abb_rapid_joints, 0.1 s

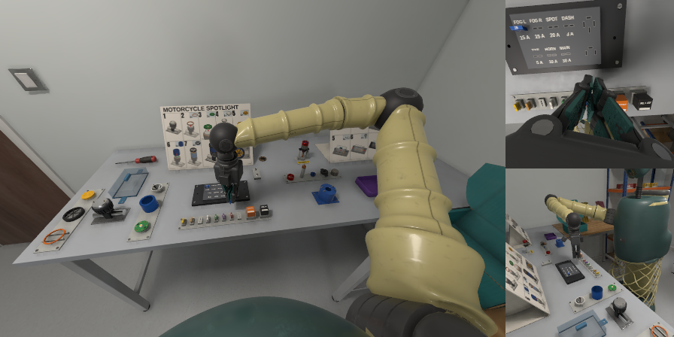R joints 112 45 76 128 104 82 -66, 549 -102 72, -1 0 -100, -55 -84 1, 4. Torso joints 494. Base. Head -20 39. Camera 131 -30 534, 73 -27 -63, -34 -94 0
MoveAbsJ [112.4,45.0,75.7,128.4,103.9,82.3,-66.5], vmax, fine, tool0;
g_MoveTo 3.9;
Set_torso [494.1];
Set_base [0.0,0.0,0.0];
Set_head [-20.0,39.0];

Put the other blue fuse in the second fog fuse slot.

MoveAbsJ [112.9,42.5,74.2,124.0,104.1,81.2,-48.8], vmax, fine, tool0;
g_MoveTo 0.0;
Set_torso [494.9];
Set_base [0.2,0.0,0.0];
